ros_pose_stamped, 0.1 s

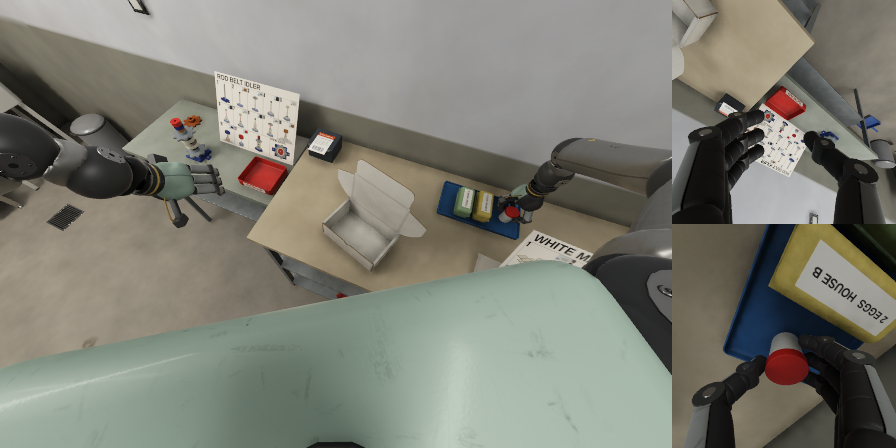R 414 -728 55, 0 -17 -99, 100 0 0, 40, tips 0 -28 144, 23 25 146, 0 30 147, -23 25 146. L 519 249 313, 50 -19 -84, -1 97 -22, 44, tips 0 32 145, 23 -31 147, 0 -30 146, -23 -30 146. Base. Head -11 62. Camera 118 -14 768, 46 -9 -88, -18 -98 0
right_pose: {position: {x: 0.4143, y: -0.7280, z: 0.0549}, orientation: {x: 0.706, y: 0.703, z: -0.062, w: 0.060}}
right_gripper: {position: 0.0400}
right_thumb: {thumb_x: 0.0000, thumb_y: -0.0276, thumb_z: 0.1441}
right_index: {index_x: 0.0230, index_y: 0.0249, index_z: 0.1457}
right_middle: {middle_x: 0.0000, middle_y: 0.0301, middle_z: 0.1466}
right_ring: {ring_x: -0.0230, ring_y: 0.0255, ring_z: 0.1457}
left_pose: {position: {x: 0.5194, y: 0.2488, z: 0.3129}, orientation: {x: -0.034, y: 0.959, z: -0.108, w: 0.258}}
left_gripper: {position: 0.0445}
left_thumb: {thumb_x: 0.0000, thumb_y: 0.0319, thumb_z: 0.1451}
left_index: {index_x: 0.0230, index_y: -0.0308, index_z: 0.1468}
left_middle: {middle_x: 0.0000, middle_y: -0.0303, middle_z: 0.1463}
left_ring: {ring_x: -0.0230, ring_y: -0.0301, ring_z: 0.1465}
base: {forward: 0.0000, left: 0.0000, turn_left: 0.000}
head: {pan: -0.185, tilt: 1.080}

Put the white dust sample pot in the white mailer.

right_pose: {position: {x: 0.4145, y: -0.7239, z: 0.0942}, orientation: {x: 0.697, y: 0.712, z: -0.061, w: 0.060}}
right_gripper: {position: 0.0250}
right_thumb: {thumb_x: 0.0000, thumb_y: -0.0205, thumb_z: 0.1425}
right_index: {index_x: 0.0230, index_y: 0.0219, index_z: 0.1450}
right_middle: {middle_x: 0.0000, middle_y: 0.0209, middle_z: 0.1446}
right_ring: {ring_x: -0.0230, ring_y: 0.0230, ring_z: 0.1458}
left_pose: {position: {x: 0.5194, y: 0.2489, z: 0.3130}, orientation: {x: -0.034, y: 0.959, z: -0.108, w: 0.258}}
left_gripper: {position: 0.0450}
left_thumb: {thumb_x: 0.0000, thumb_y: 0.0323, thumb_z: 0.1452}
left_index: {index_x: 0.0230, index_y: -0.0315, index_z: 0.1466}
left_middle: {middle_x: 0.0000, middle_y: -0.0304, middle_z: 0.1463}
